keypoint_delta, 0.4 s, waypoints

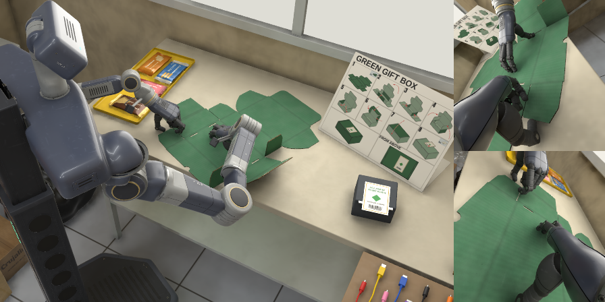R 11 1268 1258, 0 100 2, -49 -1 87, 96, tips 15 -37 105, 21 130 107, 4 132 106, -13 131 104, -30 124 84. L -178 1264 1355, 11 99 -2, -96 11 26, 23, tips 14 -19 108, 17 -71 107, 6 -43 74, -9 -40 66, -22 -39 60. Base. Camera 1263, 1 71 71, 100 -2 0

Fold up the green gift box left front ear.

R500512500499498497499502496t500501501i500500501m500495505r500500500l500501499 L504498497516498493488501500t505497499i501500500m500500500r500500500l500500498 B500500500
